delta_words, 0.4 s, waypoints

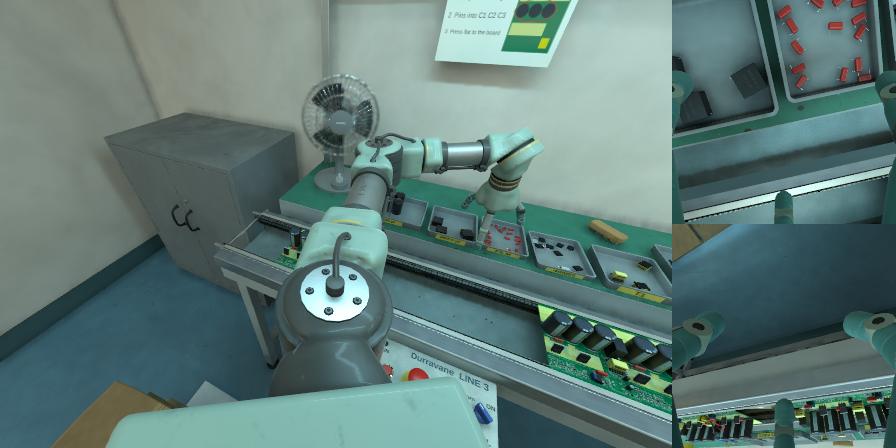R 467 480 -87, 29 92 25, -23 -19 96, 100, tips 0 -58 147, 50 29 147, -50 29 147. L 420 433 542, 22 96 20, 97 -20 -12, 142, tips 0 82 147, 71 -40 146, -71 -41 147. Base. Head 84 38. Camera 606, 1 63 78, 100 -1 0

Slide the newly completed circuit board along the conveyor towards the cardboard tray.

R left 1 near 1 tipaway 0 open 1t500500500i500499500m500500500 L left 79 up 20 near 18 tipnear 3 ccw 18 tipright 1 close 10t500492500i492504500m507504500 B500500500 E500500
